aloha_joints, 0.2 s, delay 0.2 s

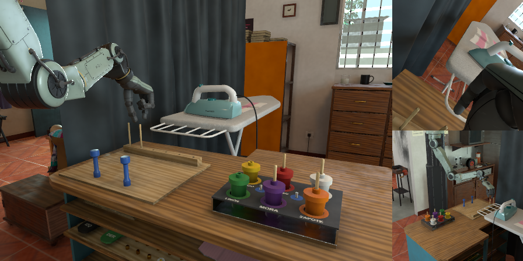R joints -55 26 82 -16 -71 24, 504 533 163, 6 3 -100, 85 52 7, 17, tips 19 31 149, 20 81 150, 8 53 89, -14 49 80. Torso joints 710. Base. Camera 251 -484 349, 42 87 -23, 90 -44 -1
[-0.955, 0.447, 1.439, -0.284, -1.231, 0.414, 0.15, 0.019, 0.031, 0.149, 0.020, 0.081, 0.150, 0.008, 0.053, 0.089, -0.014, 0.049, 0.080, 0.710, 0.000, 0.000, 0.000]

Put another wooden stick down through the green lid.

[-0.953, 0.439, 1.432, -0.283, -1.212, 0.418, 0.15, 0.019, 0.030, 0.149, 0.020, 0.081, 0.150, 0.008, 0.053, 0.089, -0.014, 0.049, 0.079, 0.710, 0.000, 0.000, 0.000]
